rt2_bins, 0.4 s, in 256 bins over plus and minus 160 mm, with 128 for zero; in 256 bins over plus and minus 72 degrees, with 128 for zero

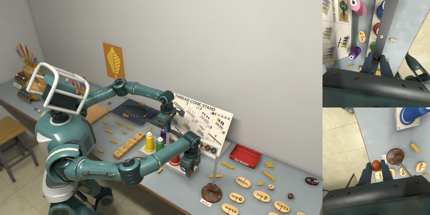R 588 -290 215, 0 -1 -100, 76 64 -1, 25. L 559 9 254, 2 3 -100, -77 -63 -3, 21. Base. Camera 262 -1091 1204, 19 79 -58, 97 -25 -2

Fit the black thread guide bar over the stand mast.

0 128 128 128 128 128 128 255 128 128 124 128 128 128 254 128 128 128
